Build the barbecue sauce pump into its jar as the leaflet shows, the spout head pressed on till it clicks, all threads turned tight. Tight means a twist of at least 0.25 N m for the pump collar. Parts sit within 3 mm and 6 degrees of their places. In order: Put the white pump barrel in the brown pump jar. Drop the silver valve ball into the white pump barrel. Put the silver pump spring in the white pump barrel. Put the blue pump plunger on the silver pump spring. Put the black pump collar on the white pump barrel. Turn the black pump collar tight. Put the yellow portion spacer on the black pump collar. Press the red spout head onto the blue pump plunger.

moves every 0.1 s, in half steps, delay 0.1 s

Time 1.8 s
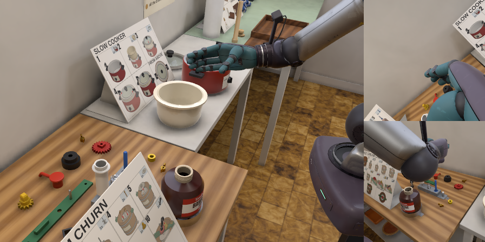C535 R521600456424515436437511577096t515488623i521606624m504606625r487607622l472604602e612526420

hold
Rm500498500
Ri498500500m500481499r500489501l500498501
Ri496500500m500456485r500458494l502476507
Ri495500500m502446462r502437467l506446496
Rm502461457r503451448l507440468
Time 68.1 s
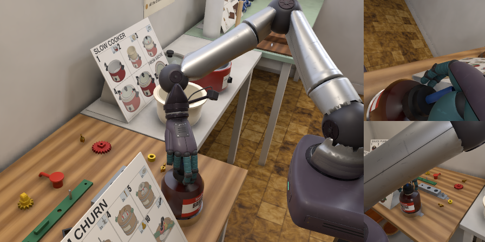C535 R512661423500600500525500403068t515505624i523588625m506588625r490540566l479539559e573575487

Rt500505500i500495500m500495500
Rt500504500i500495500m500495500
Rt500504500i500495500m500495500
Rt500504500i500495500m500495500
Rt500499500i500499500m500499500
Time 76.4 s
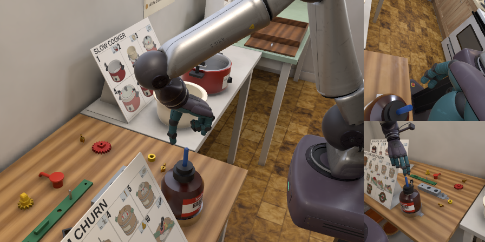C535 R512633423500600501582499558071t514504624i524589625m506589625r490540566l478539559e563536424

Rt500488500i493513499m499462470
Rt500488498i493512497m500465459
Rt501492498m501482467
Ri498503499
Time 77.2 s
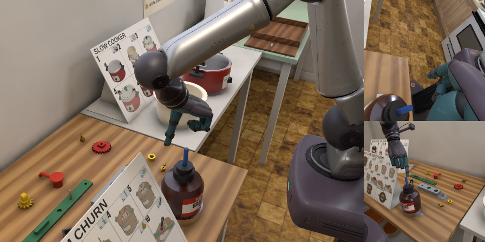C535 R512633423500600501582499558072t515488623i515606624m506543577r490540566l478539559e563536424

R480550557507494508500t500514501i500489501
R469574582510492510500i500489500
R464588595512490511500t500507500i500490500
R462594601512490511500t500500498i500488500
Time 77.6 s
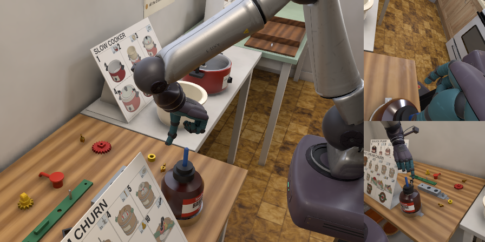C535 R508641432497600504580500560047t515505627i515590626m506543574r490540566l478539559e558540427

R461596603512488511500t500501498i500489500
R462598601512488511500t500508499i500489500
R462598601513488512500t500510500i500495500
R462600601513490512500t500511500i500496500
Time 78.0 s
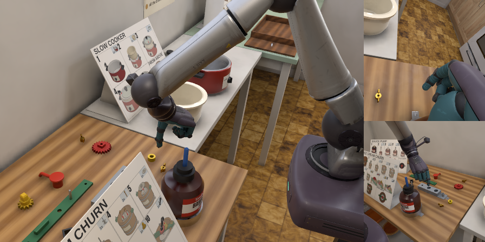C535 R502655447491599510577500564037t515508625i515577626m506543574r490540566l478539559e551545430

R460602600513490512500t500501500i500495499e439562522
R463604597513490512500t500508499i501487498m500500498r500501498l501500498
R465604591513490512500t499500500i500499500m500501500r500501500l501500500
R471598576510490510500t500509499i500494499m500500499r500500499l500500499
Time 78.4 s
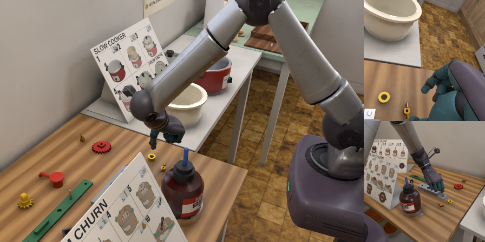C535 R495672464485598516573500568024t515517624i516569625m506543574r490540566l479539559e541555435

R480586557507494508500t500501500i499506501m500500501r500500501l500500501
R489558534504496505500
hold
hold
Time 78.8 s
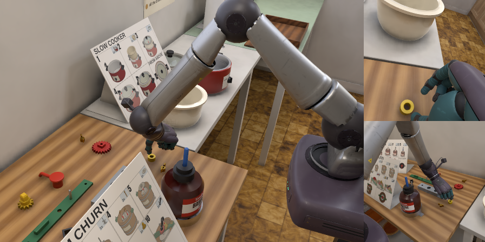C535 R490686474480596520570500571021t515522624i515571625m506543574r490540566l479539559e534565438

hold
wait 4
R500500500
hold
hold
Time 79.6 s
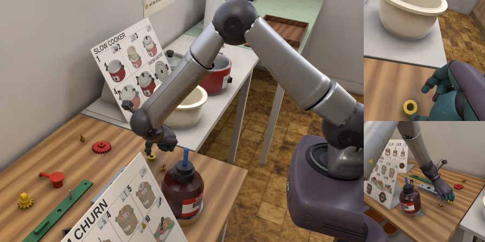C535 R490688475479596520570500571022t515521624i515573626m506543574r490541566l479539559e533566438

hold
R498516503
R494532508
R490546510
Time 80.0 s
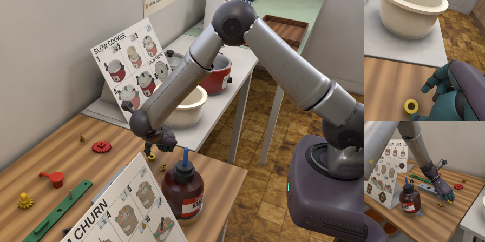C535 R490689475479596520570500571022t515521624i515573626m506543574r490541566l479539559e533567438

R492548511
R494534508
hold
hold
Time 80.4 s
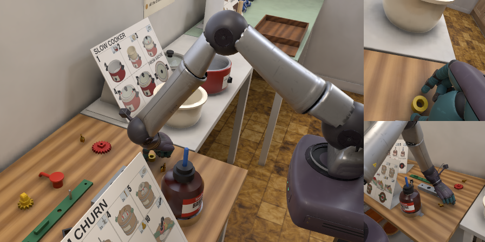C535 R488696476479596520570500571022t515521624i515573626m506543574r490541566l479539559e529573440

hold
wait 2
Rt500505501i500494500
hold
Rt500505500i500494500
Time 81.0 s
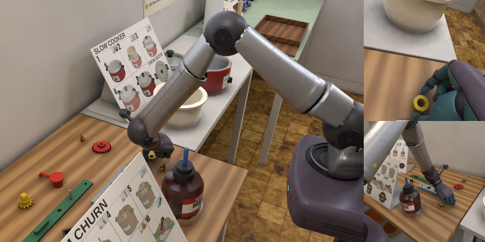C535 R488696476479596520570501572020t515522625i515570626m506543574r490541566l479539559e529574440

Rt500506500i500494500
Rt500506500i500494500
Rt500505500i501493500
Rt500504498i500495498
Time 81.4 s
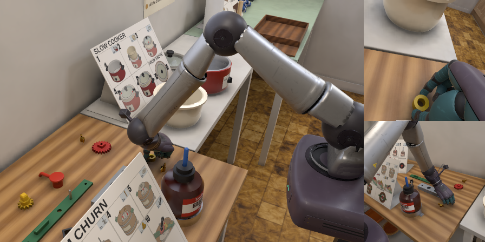C535 R488696476479596520570500571012t515527625i515565626m506543574r490541566l479539559e529574440

Rt500509497i501491497m500500498r500500498l500500498
Rt501514495i502487495m500500497r500500497
Rt501510498i502491498m500500497l501500497
R503478500502498501500t501506499i501495499m500500497r500500497
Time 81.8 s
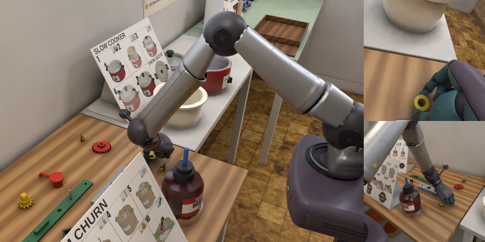C535 R488696476479596520570500571011t515528624i516563625m506544571r490540563l479539557e529574440

R503442500502492501500m500500497r500500497l501500498
R503404500500484500500i500494498m500500497r500500497l500500498
R505378496500474500500m500500497
R510366487500466500500e578392479
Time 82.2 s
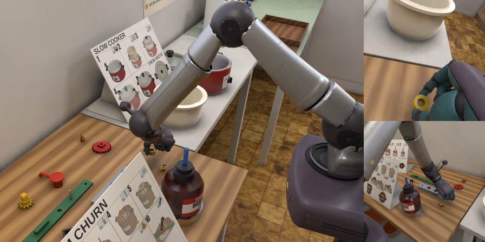C535 R488687476478596519566500575011t515527624i515564626m506544568r490540560l479539555e532568439

R516364472500460500500t501507498m500500498r499501499l500501499e590390470
R527372450500458500500
R538386429500458500500t500508498i501492498r500501498l500501499
R546402412500458500500t500506499i501494499r500501499l500501499
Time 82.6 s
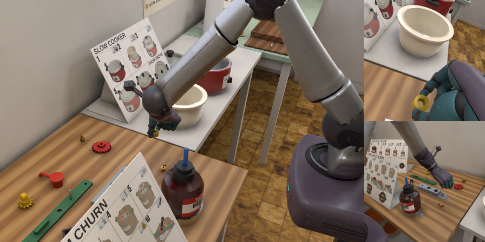C535 R490665471474596514548501588011t515528624i515564625m506544566r490541559l479540554e546550435

R551414398500460500500
R553420392500460500500t501508499i501492498m500501499r500501499
R554424391500462500500t501509498i501490497m500501498l500500499
R554424391500462500500t501511497i502489496r500501498
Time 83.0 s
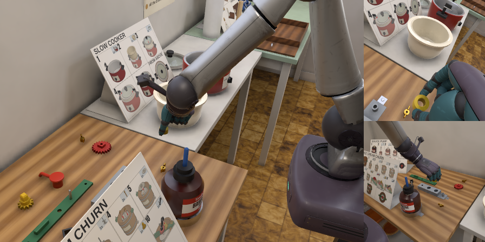C535 R498651454471596508527500596011t515528625i515564626m506544565r490542558l478541553e563537427

R554424391498462499500t501512497i502488497l500501499
R554426391498462499500t501514496i502488496m500500499l500501499
R555430389498460499500
R549454401500464500500i502487496
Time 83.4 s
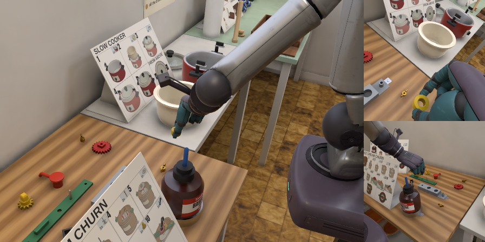C535 R506639436470596501505501600011t515528624i515563625m506545563r490543556l478542551e582529420

R537494428500474500500
R522520457500484500500
R510522480t501510497i501489497
R506512492498496499500t501506498i501493498
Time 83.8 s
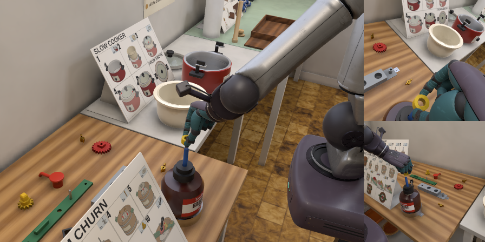C535 R511637424471596497491500600011t515529624i516564625m506545563r490543556l478542551e593527416

Rt501505499i501494499m500500501
Rm500500502r500500501l501499501
Rr500499502
Rl501499502
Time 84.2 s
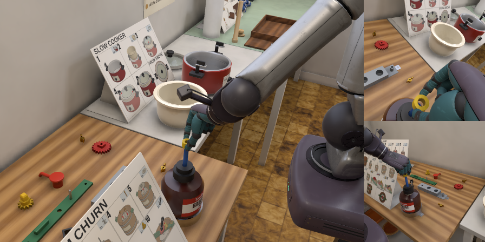C535 R512638423471596496490501599012t515528624i516564626m506545564r490543557l478541552e592527416

hold
R500500503
hold
hold
R502498504
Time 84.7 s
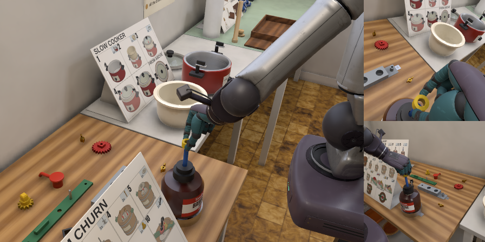C535 R512638423471596496490501599012t515528624i516564626m506545565r490542558l479541553e592527416

hold
hold
hold
R500504500503500500500
R500508500
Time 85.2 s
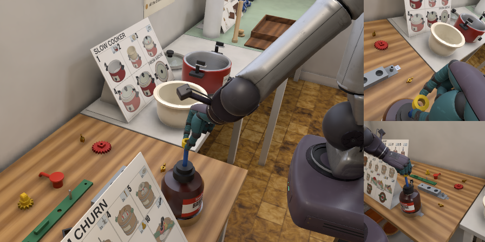C535 R512638423471596496490501599012t515528624i516564626m506545565r490542558l479541553e592527416

R500514500504500498500
R500516500
R503520500503500500500
R502524501
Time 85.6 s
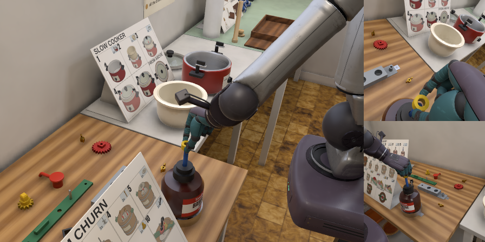C535 R511640423472596498490499600012t515528624i516564626m506545565r490542558l479541553e589527417

R503538500
R502552501
R502562501
R502560501
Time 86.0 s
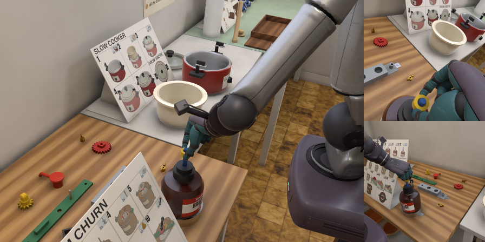C535 R511648423472596499490498599012t515528624i516564626m506545565r490542558l479541553e580529418

R503544500
hold
hold
hold
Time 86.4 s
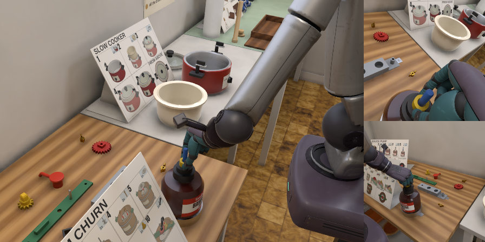C535 R511654423472596499490498599012t515528624i516564626m506545565r490542558l479541553e574531418

hold
R503498502t501504499i500495498m500500501
R502496504t500501500i500498500
Rt500499500i500501500m500500499
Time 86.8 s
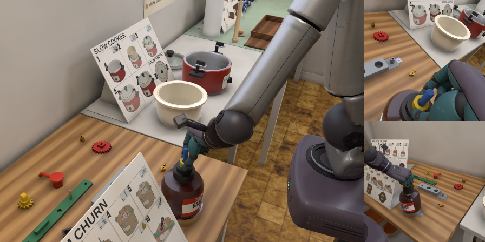C535 R512654423472596499490498599012t516527624i515564625m506545565r490542558l479541553e573531418

R502494501t500497500i500503500m500500499
R502486501t500495500i500505500
R503470500t500494500i500507500m500498503r500499503l500499502
R502444501t500498500i500505500m500498504r500498503l500499504
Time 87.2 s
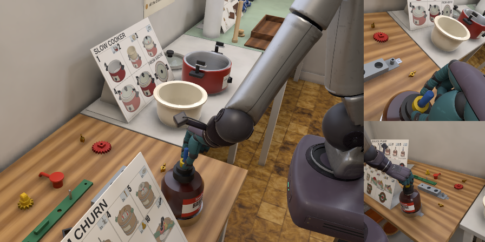C535 R511652423472596499490498599018t515523624i515568626m507545565r490542559l479541553e575531418

R502422501m500499507r500498504l500499504
R503414500m500501506r500499503l500499504
R504422501i500499500m500501505l500500502
R504448501r500500502l501500502
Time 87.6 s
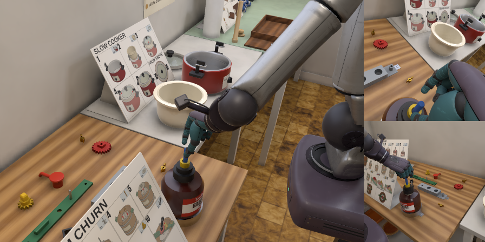C535 R511641423472596499490498599021t515522624i515572626m507543572r490540563l478539558e586528417

R502472501
Rr500500502
Rr500501501
hold
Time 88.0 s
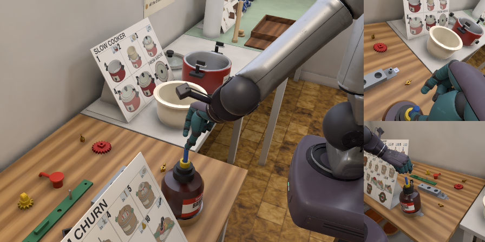C535 R511636423472596499490498599020t515522624i515571626m507544574r490540566l479539560e592527416

hold
Rt500499500i500502500m500500501
Rt499492501i501510501m499501511
Rt499480501i503522501m498513533
Rt500472499i504525499m497540546
Rt500474497i506523497m501560536
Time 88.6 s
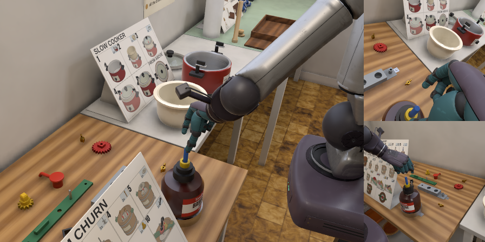C535 R511636423472596499490498599057t515503626i518592627m504557610r490540566l479539560e592527416

Ri506513498m502543517
Rt500493499i504506499m502525502
hold
hold
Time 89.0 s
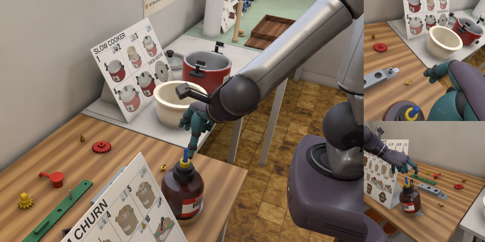C535 R511636423472596499490498599096t515487623i524605624m506604626r490540566l479539560e592527416

hold
R475506506505486504500t500510501i500489501m500490499
R450512513508472506500t500517502i500488501m500488500
R430516517511460508500t500515501i500488500m500489500
R422518517512456511500t500512500i500489500m500488500
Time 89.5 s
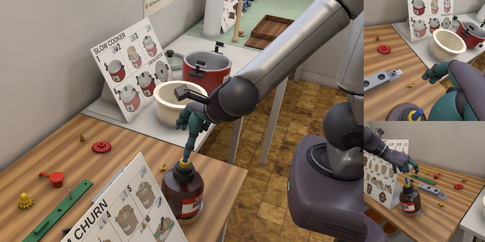C535 R508637424471596499484496599084t515497624i524595626m506597625r490540566l479539560e590527416

R420516517513454512500t500510500i500489500m500488500
R420516517513454512500t500506500i500496500m500490500
R420518517513452510500t500504500i500496500
R420518517513452510500i500498500m500499500l500500499
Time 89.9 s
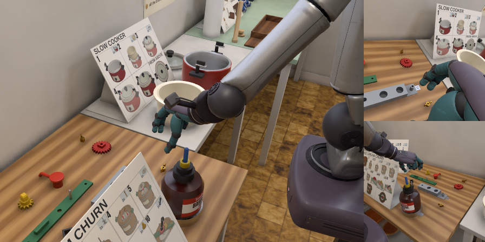C535 R495640427466594498461488591058t515511625i524584626m506583626r490540566l479539560e582529419

R420518517512452507500t500507499i500495499m500498499r500500498l500500498
R418518519512452507500t500501500i500499500r499500500l500500499
R418518519512452504500t500499500m500499500r500500501l500500501
R418520519512452501500l500500501
